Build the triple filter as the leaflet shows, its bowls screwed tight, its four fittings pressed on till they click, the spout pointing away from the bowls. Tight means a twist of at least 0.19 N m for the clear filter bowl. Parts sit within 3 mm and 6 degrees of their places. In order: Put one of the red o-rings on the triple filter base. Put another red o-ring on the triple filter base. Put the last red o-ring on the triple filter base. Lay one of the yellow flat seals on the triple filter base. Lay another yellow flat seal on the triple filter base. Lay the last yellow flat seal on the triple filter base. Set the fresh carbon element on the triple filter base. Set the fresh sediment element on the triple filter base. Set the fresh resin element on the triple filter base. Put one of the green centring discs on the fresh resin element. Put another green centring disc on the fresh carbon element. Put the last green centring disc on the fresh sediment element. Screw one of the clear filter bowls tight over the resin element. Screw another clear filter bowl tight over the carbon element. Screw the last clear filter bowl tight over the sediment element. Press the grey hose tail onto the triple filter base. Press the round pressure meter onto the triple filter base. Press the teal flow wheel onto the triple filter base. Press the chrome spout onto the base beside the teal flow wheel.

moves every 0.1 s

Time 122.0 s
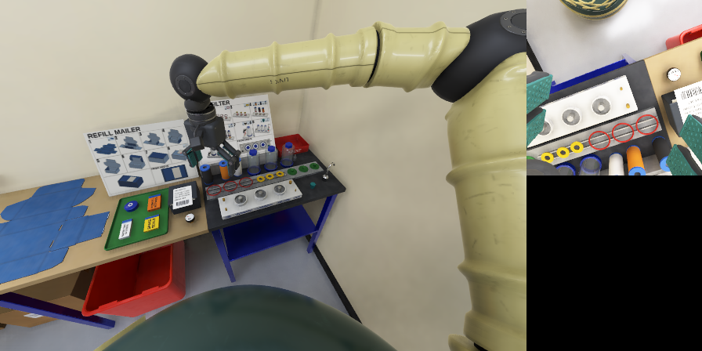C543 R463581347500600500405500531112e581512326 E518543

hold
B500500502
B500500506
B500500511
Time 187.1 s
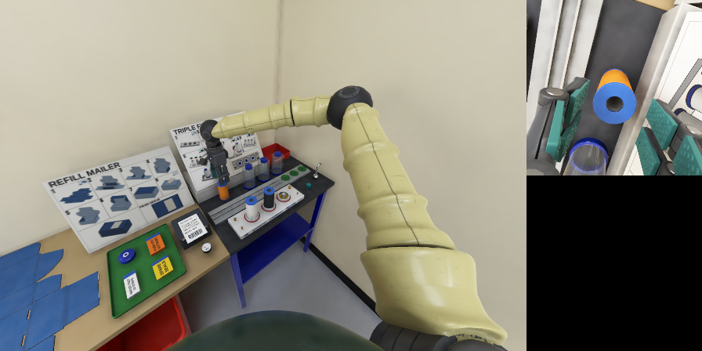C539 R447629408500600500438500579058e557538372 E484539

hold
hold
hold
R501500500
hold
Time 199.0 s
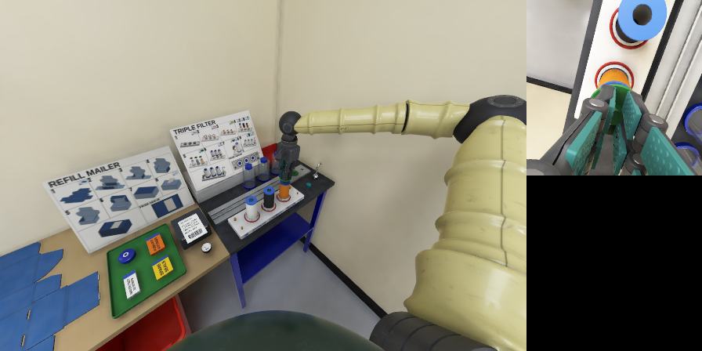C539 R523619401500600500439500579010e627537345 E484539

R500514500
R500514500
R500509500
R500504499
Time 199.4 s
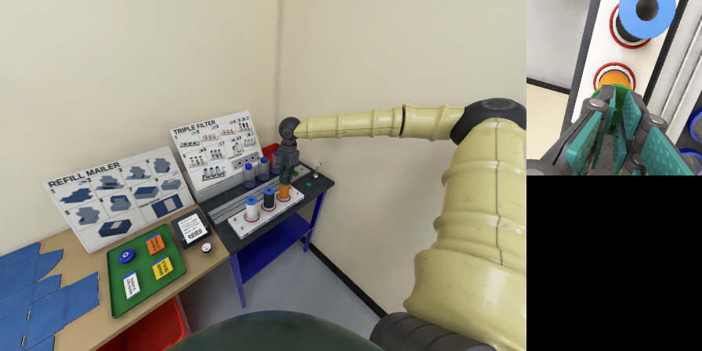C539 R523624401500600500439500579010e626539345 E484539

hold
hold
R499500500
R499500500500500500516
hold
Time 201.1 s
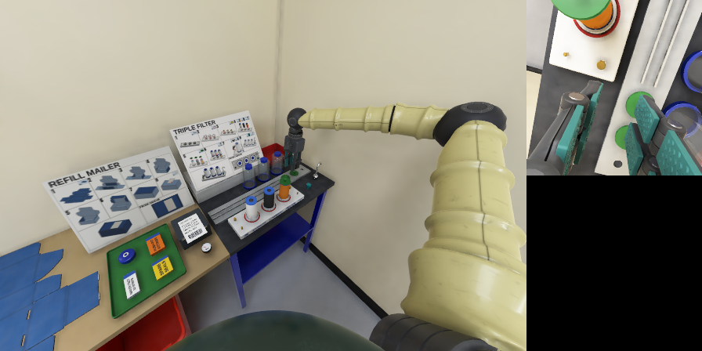C539 R534626429500600499439500579034e622543351 E484539

R515530539
R514531537
R513531535
R511527530
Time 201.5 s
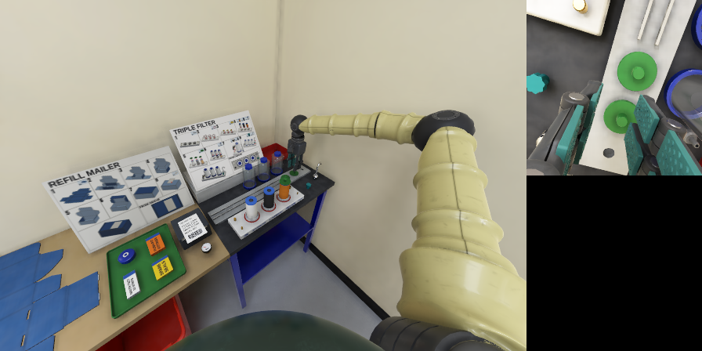C539 R541639446500600499439500579034e615550357 E484539

R509522524
R505514515
R502507507
hold
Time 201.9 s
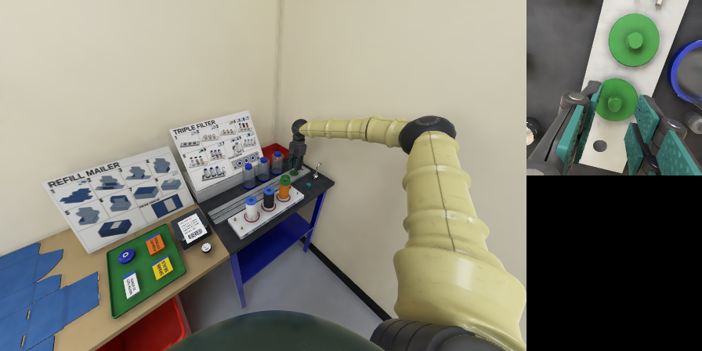C539 R544646454500600500439500579034e611554360 E484539

hold
hold
R499509500
R499517499
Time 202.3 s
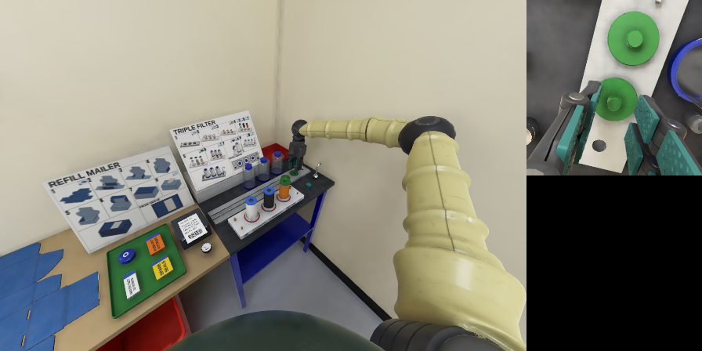C539 R544648454500600500439500579034e611555360 E484539

R499518499
R499512500
R500506500
R500502499
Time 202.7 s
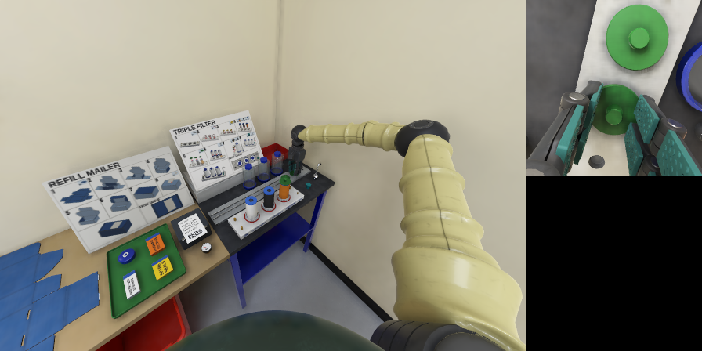C539 R544654454500600500439500579034e610557361 E484539

hold
hold
R499499500500500500472
hold
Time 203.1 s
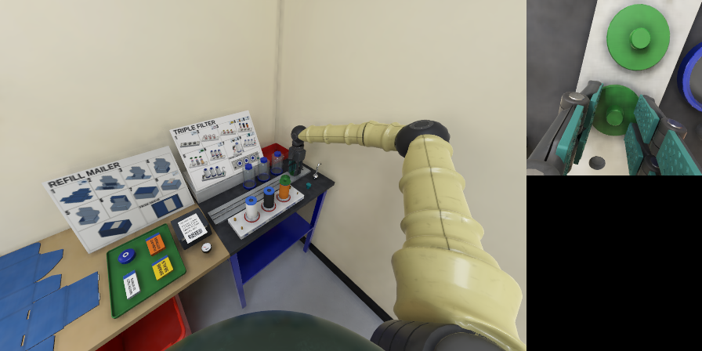C539 R544654454500600500439500579033e610557361 E484539

hold
hold
hold
hold
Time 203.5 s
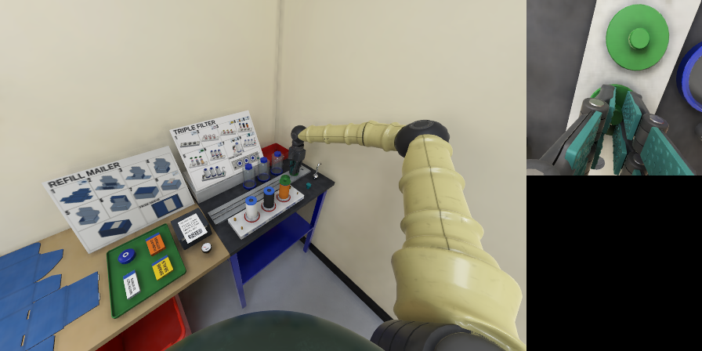C539 R544654454500600500439500579010e610557361 E484539

R499483499
R498466497
R495455491
R490454483
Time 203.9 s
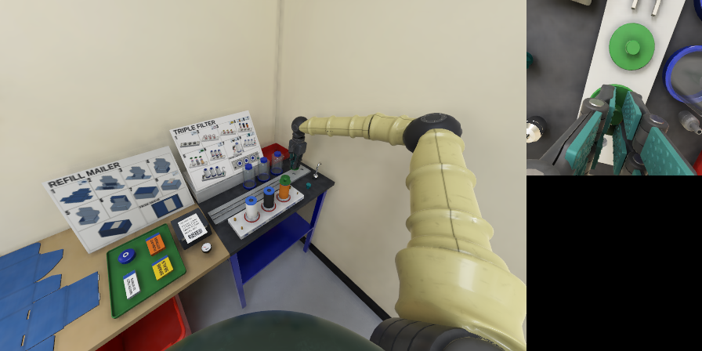C539 R542639451500600501439499579010e612552359 E484539

R485457475
R481464469
R478470464
R476474460e509488491
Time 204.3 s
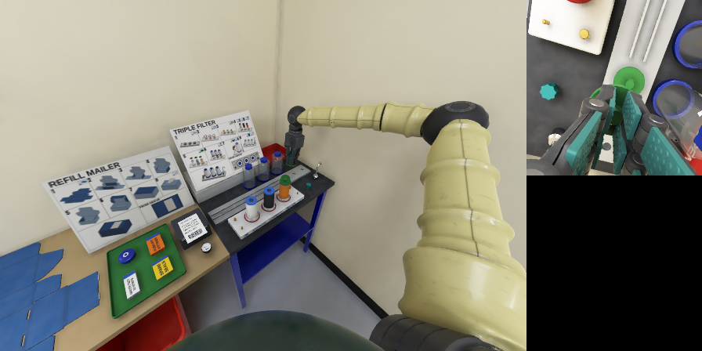C539 R534624437500600501439499579010e617543353 E484539

R474479458
R474484457
R474487456
R474490455
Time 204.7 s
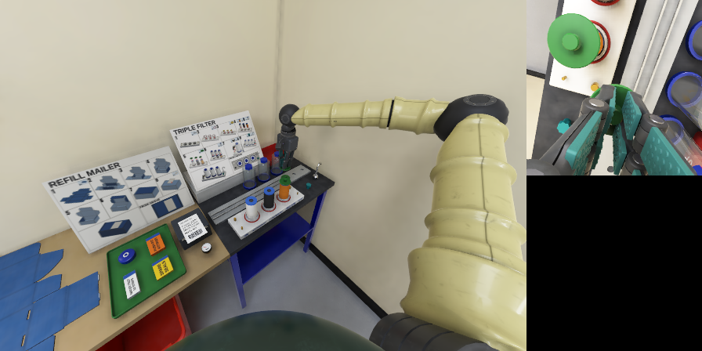C539 R524618420500600501439499579010e620538350 E484539

R473492455
R473495455
R472497455
R473500455
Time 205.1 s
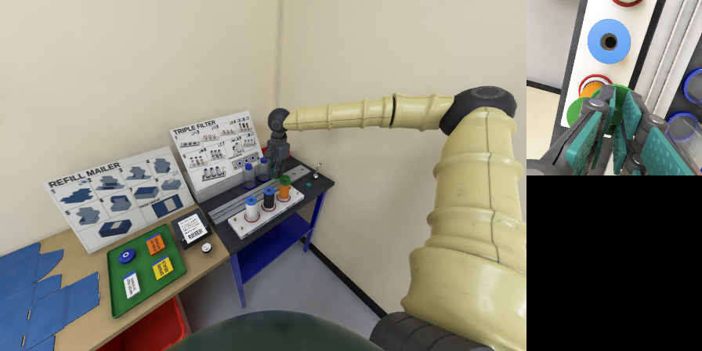C539 R511615398500600501439499579010e619534349 E484539

R477504461
R481507469
R488507481
R495506492
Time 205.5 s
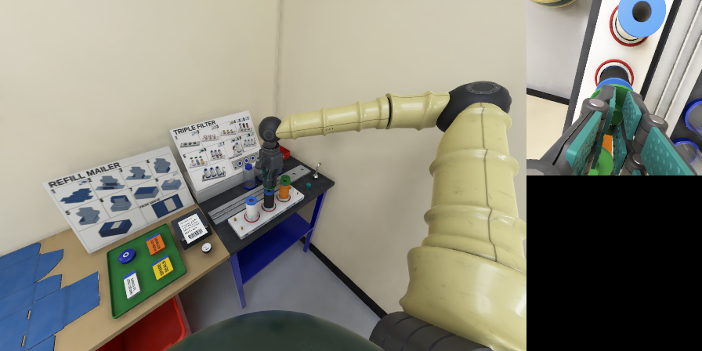C539 R505618387500600501439500579010e616532350 E484539

R498503497
R499501499
hold
hold
R499507500e500506502
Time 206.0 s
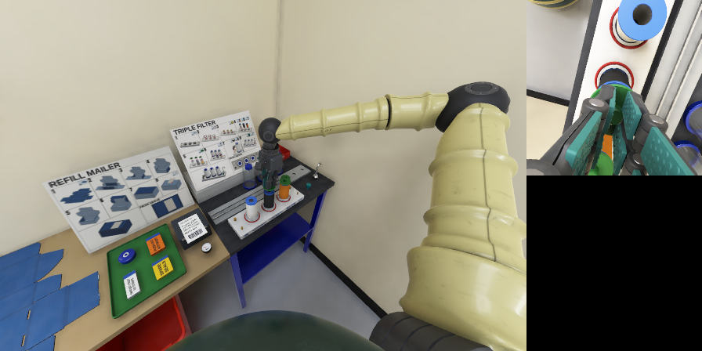C539 R504619387500600500439500579010e616532350 E484539

R499513500
R500513500
R500509500
hold
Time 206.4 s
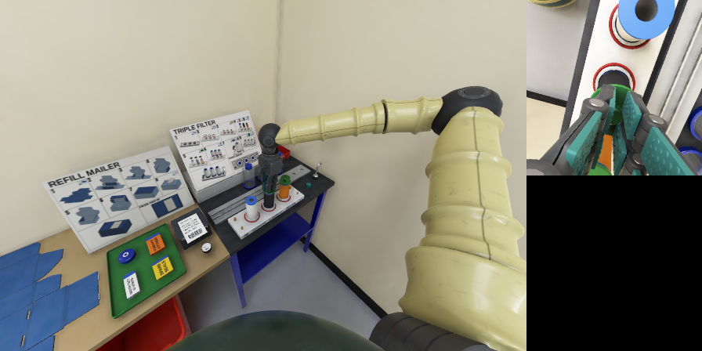C539 R504624387500600500439500579010e615534352 E484539

hold
hold
R500500499500500500516
hold
hold
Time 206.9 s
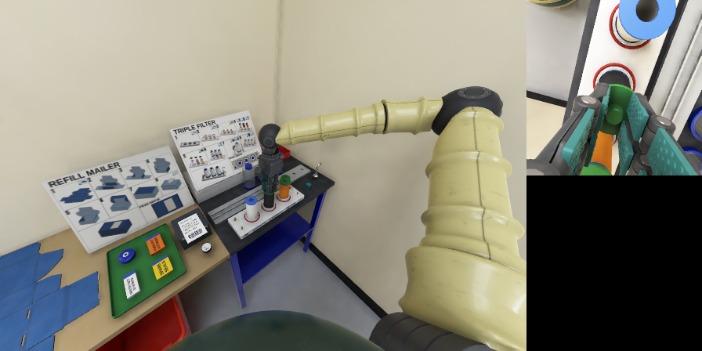C539 R504624386500600500439500579027e615534352 E484539

hold
R501491503
R503476508
R508471520
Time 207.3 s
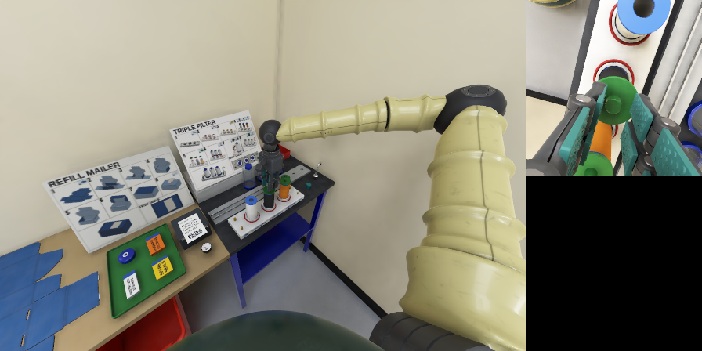C539 R505619388500600500439500579026e616533350 E484539

R515480534
R520493545500500500508
R522505549
R522513548
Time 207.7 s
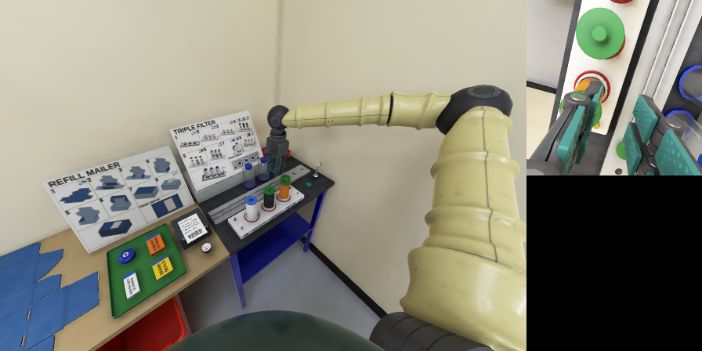C539 R513615406499600500439500579035e617534350 E484539

R521519545
R520524544
R520528543501500499500
R519531541
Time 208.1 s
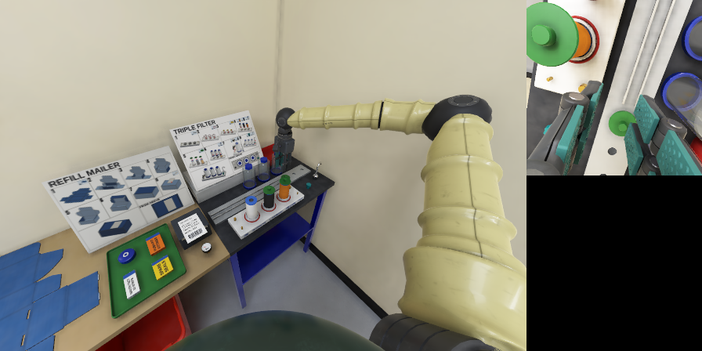C539 R522624426500600499439500579034e615540354 E484539

R517534539
R514536532
R511537525
R507532516e494518508
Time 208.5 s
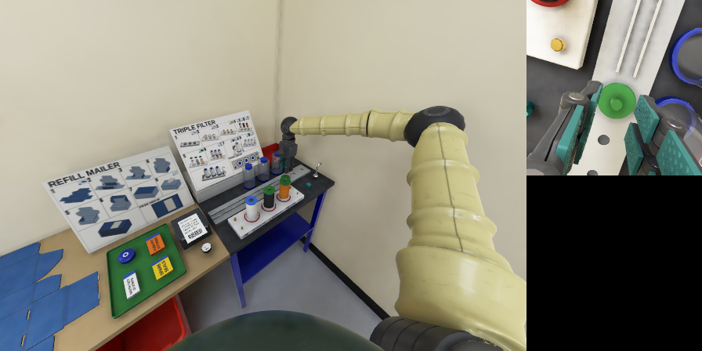C539 R529640441500600499439501579034e610548359 E484539

R502521507e498513504
R500511501
hold
hold
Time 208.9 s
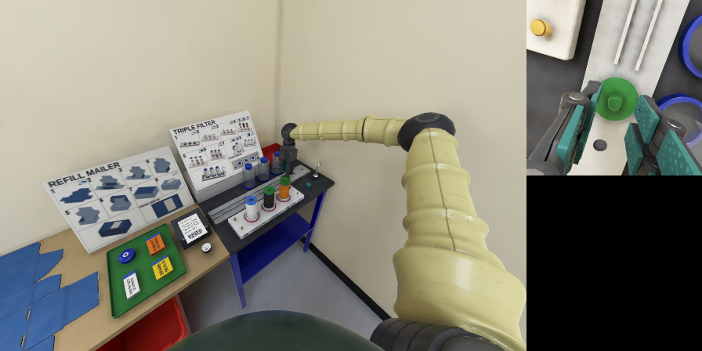C539 R530646443500600500439500579034e610552360 E484539

hold
hold
R499508500
R499516500
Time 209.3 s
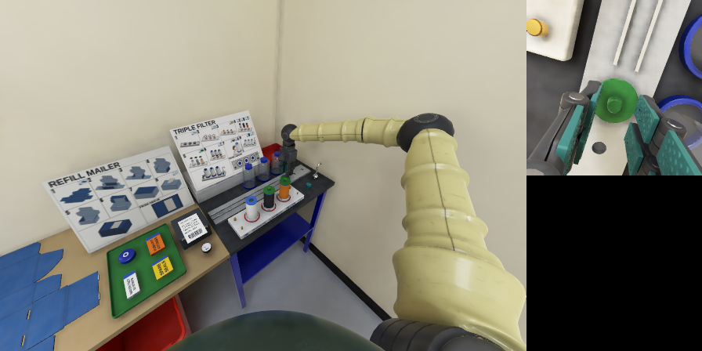C539 R530649443500600500439500579034e610552360 E484539

R499518500
R500514500
R500507499
hold
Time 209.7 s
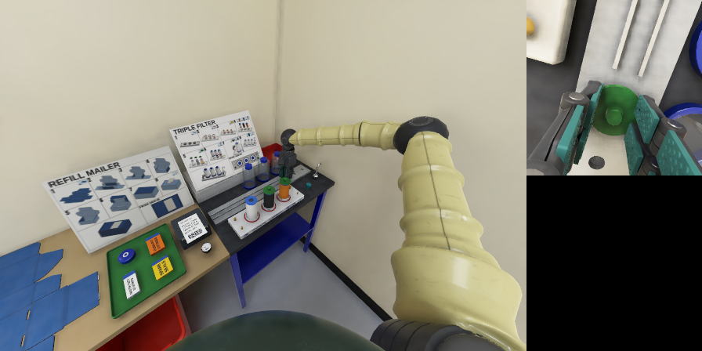C539 R530654443500600500439500579034e609555361 E484539

hold
R500500500500500500472
hold
hold
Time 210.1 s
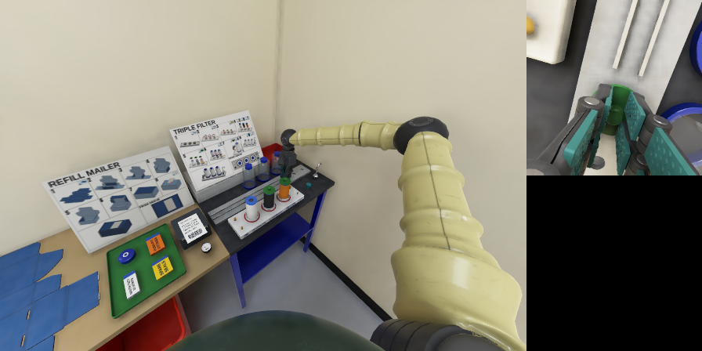C539 R530654443500600500439500579011e609555361 E484539

hold
hold
hold
R499481499
R498463497
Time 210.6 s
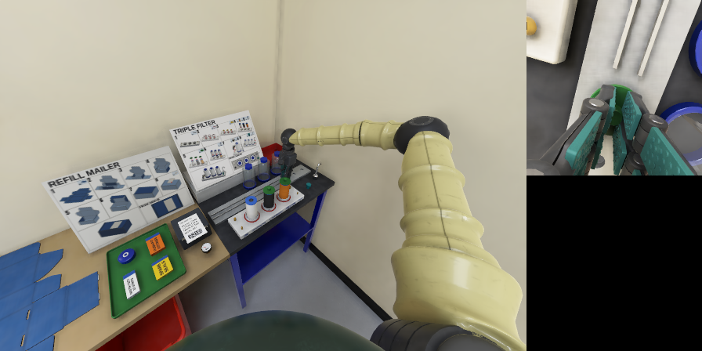C539 R530651443500600500439500579010e609554360 E484539

R493453489
R487453480
R482458472
R478465466
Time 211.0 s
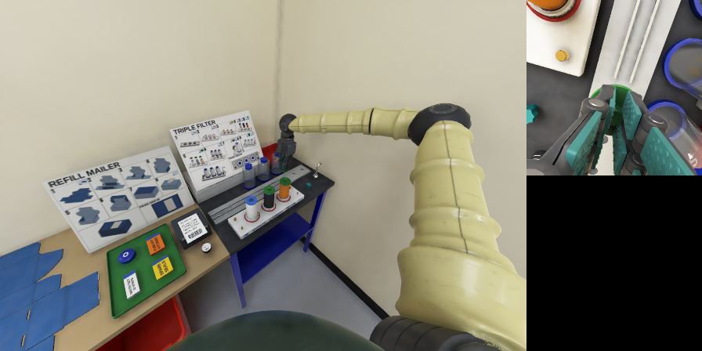C539 R525631435500600501439499579010e612544357 E484539

R475471461
R474476458
R473481456
R472484455
